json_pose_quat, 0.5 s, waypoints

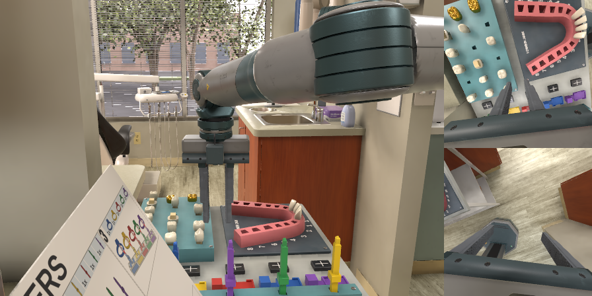R 477 -212 228, 0 0 -100, 0 -100 0, 128. L 566 417 54, -1 -1 -100, -92 -39 1, 34. Base. Camera 246 1055 374, 42 -87 -24, -90 -44 0
{"right": {"position": [0.477, -0.212, 0.228], "rotation": [0.000, 1.000, 0.000, -0.001], "gripper": 0.128}, "left": {"position": [0.566, 0.417, 0.054], "rotation": [0.008, 0.834, -0.552, 0.000], "gripper": 0.034}, "base": [0.000, 0.000, 0.000]}

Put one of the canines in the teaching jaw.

{"right": {"position": [0.477, -0.213, 0.228]}, "left": {"position": [0.591, 0.450, 0.022], "rotation": [0.001, 0.865, -0.501, 0.002]}, "base": [0.000, 0.000, -0.001]}
